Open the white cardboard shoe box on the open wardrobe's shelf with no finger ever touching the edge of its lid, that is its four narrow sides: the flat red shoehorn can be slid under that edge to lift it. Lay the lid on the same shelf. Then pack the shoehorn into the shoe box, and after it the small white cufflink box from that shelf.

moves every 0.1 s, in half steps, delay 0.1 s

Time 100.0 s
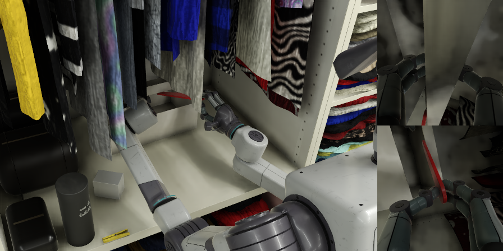C537 R517684533437484576518402494000t500492643i512509645m488510645e628720436 L462686545479523595482404520033t500525645i512475647m488475647e510704407

Lt500495500i500505500m500505500
Lt500495500i500505500m500505500
Lt500495500i500505500m500505500
Lt500495500i500505500m500505500
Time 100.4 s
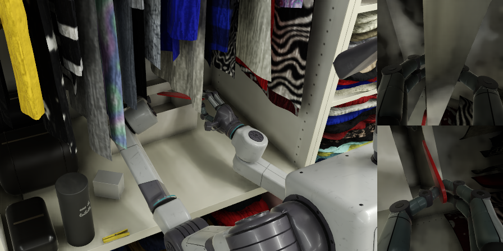C537 R517684533437484576518402494000t500492643i512509645m488510645e628720436 L462686545479523595482404520021t500519645i512481647m488481647e510704407

Lt500495500i500505500m500505500
Lt500495500i500505500m500505500
Lt500495500i500505500m500505500
Lt500495500i500505500m500505500
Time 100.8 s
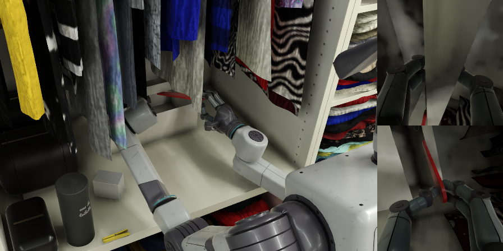C537 R516684533437484576518402494000t500492643i512509645m488510645e628720436 L462686545479523595482404520009t500513645i512487647m488487647e510704407

Lt500495500i500506500m500505500
Lt500495500i500506500m500505500
Rt500513494m500482490 Lt500499500i500506500m500506500
Lt500495498i500504498m500504498
